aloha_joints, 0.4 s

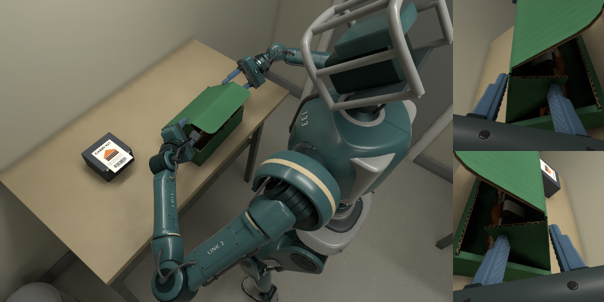R joints 25 54 -33 111 -76 46 -106, 460 -129 151, 31 87 -39, 63 12 77, 51. L joints 32 57 -45 116 -81 36 -97, 451 104 153, 35 -85 -39, -64 9 -76, 51. Torso joints 440. Base. Camera -5 572 973, 31 -48 -82, -80 -60 5
[0.553, 1.000, -0.781, 2.023, -1.414, 0.622, -1.695, 0.46, 0.434, 0.943, -0.575, 1.939, -1.324, 0.795, -1.857, 0.46, 0.440, 0.000, 0.000, 0.000]

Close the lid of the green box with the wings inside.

[0.557, 0.998, -0.783, 2.020, -1.414, 0.627, -1.690, 0.46, 0.398, 0.982, -0.521, 1.915, -1.242, 0.827, -1.931, 0.46, 0.440, 0.000, 0.000, 0.000]
